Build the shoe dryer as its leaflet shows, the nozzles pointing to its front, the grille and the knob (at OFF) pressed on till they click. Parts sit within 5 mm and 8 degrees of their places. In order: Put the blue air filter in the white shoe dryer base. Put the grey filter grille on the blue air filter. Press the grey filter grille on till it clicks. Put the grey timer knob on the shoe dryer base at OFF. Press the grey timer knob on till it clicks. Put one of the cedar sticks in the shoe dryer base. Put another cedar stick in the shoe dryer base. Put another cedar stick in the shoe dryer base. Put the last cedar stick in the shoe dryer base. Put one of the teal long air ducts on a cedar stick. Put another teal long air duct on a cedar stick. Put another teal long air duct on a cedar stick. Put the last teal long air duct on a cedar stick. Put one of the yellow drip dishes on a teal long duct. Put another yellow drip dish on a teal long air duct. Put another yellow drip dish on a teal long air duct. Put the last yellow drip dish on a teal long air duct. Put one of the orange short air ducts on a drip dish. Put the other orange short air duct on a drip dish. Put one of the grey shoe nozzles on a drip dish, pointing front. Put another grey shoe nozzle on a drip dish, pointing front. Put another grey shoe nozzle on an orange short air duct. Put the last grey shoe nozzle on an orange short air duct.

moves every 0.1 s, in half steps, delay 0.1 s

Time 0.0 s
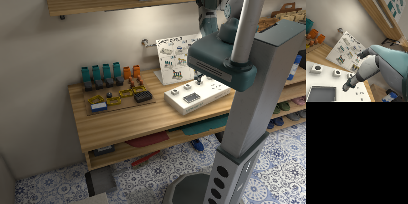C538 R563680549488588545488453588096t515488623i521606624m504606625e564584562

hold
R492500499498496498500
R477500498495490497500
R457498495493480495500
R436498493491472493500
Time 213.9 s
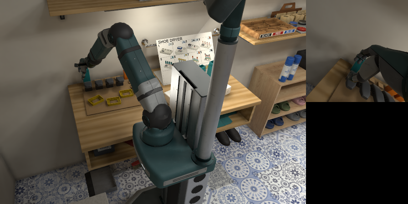C538 R396694570467594508466480592048t515516624i524578625m506578625e469597482

R489500610500510502500
R489500599500508502500
R493498578502506502500
R497498553502504502500
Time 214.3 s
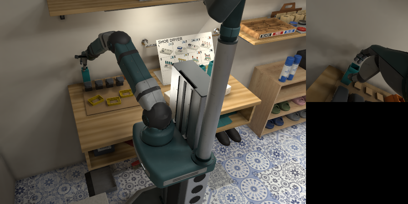C538 R393694591467594509472481594048t515516624i524578625m506578625e466610494

R499498527
hold
R502500502
hold
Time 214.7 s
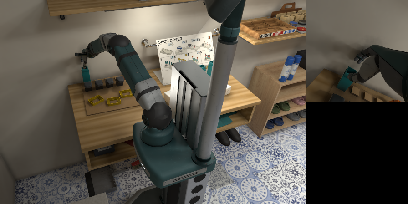C538 R393694596467594510474480594048t515516624i524578625m506578625e465616497

hold
hold
R500514500
R502530500500502502500
R500544500
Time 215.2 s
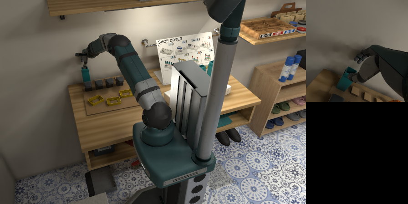C538 R393696596467594511474480594048t515516624i524578625m506578625e465617498

R500554500
R500558500
R500556500
R500542500
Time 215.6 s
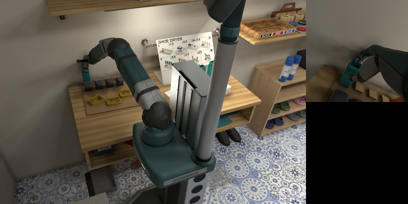C538 R393706597466593511475480595048t515516624i524578625m506578625e464621500

R500530500
R500514500
hold
hold
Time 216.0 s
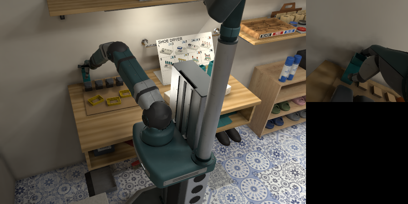C538 R393713597466593511475480595048t515516624i524578625m506578625e463625501

Rt500506500i500494500m500494500
Rt500512500i500488500m500488500
Ri500488500m500488500
Rt500507499i500497499m500497499
Rt501518496i499494498m500494497
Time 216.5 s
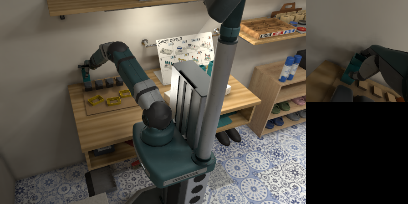C538 R393713597466593511475480595033t515522625i524570626m506570626e463625501

Rt503529490i498489496m499489494
Rt503529490i498487496m499487495
Rt503530490i499484496m499485495
R500498500500500500500
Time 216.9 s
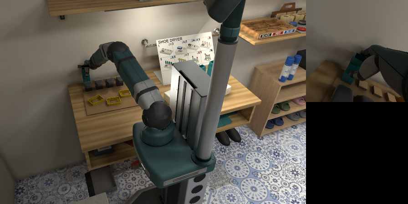C538 R393713597466593511475480595031t516525624i523571625m506571625e463625501

hold
hold
R500482500
R500460502
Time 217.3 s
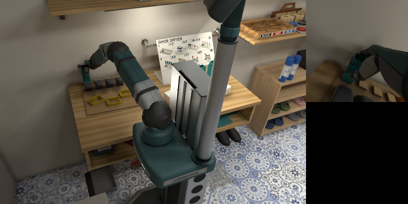C538 R393713596466593511474480595030t515525624i524570625m506570625e463625501

R502432500
R502414500
R503402493
R504406479500498498500
